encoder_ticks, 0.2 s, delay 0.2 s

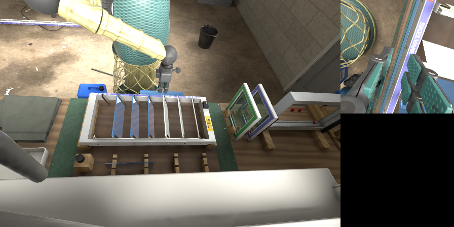R joints 121 6 68 123 109 59 12, 443 171 900, 0 0 -100, 100 6 0, 25. Torso joints 564. Base. Camera 1126 92 1648, -56 13 -82, 2 99 15
3421,2116,2820,3448,3285,2725,2190,25,564,0,0,2048

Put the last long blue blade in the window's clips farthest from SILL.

3405,2106,2797,3450,3255,2706,2203,25,564,0,0,2048
